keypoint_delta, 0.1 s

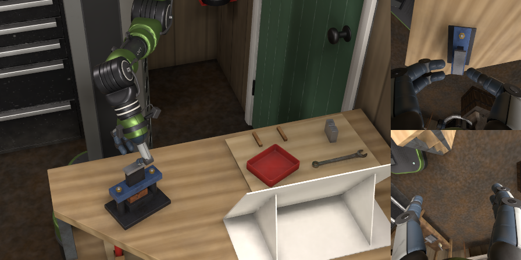R -561 1101 1056, 0 100 0, -8 0 -100, 126, tips 0 -75 146, 12 74 147, -12 74 147. L -154 1108 1111, -5 100 6, 63 7 -78, 35, tips 0 27 130, 12 -26 131, -12 -26 131. Base. Camera 1285, 0 67 74, 100 0 0

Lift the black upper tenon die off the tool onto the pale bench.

R500500500 L500528495t500500499i500500500m500500500 B500500500
